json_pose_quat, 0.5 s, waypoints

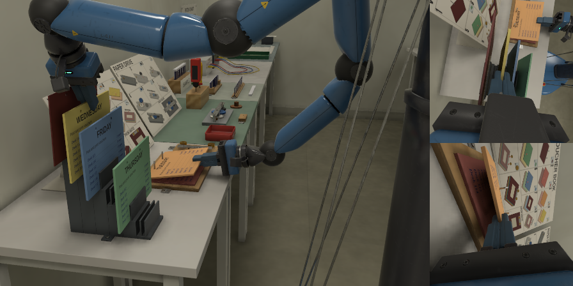R 431 -272 44, 96 -21 -17, 17 -3 99, 4. L 660 4 296, -10 -50 -86, -98 21 -1, 5. Base. Camera 415 933 533, -3 -94 -34, -100 3 0
{"right": {"position": [0.431, -0.272, 0.044], "rotation": [0.501, 0.594, 0.483, 0.403], "gripper": 0.004}, "left": {"position": [0.660, 0.004, 0.296], "rotation": [0.206, 0.605, -0.750, 0.170], "gripper": 0.005}, "base": [0.000, 0.000, 0.000]}

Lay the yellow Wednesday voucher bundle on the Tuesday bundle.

{"right": {"gripper": 0.025}, "left": {"position": [0.659, 0.004, 0.297], "rotation": [0.206, 0.605, -0.750, 0.169], "gripper": 0.000}}
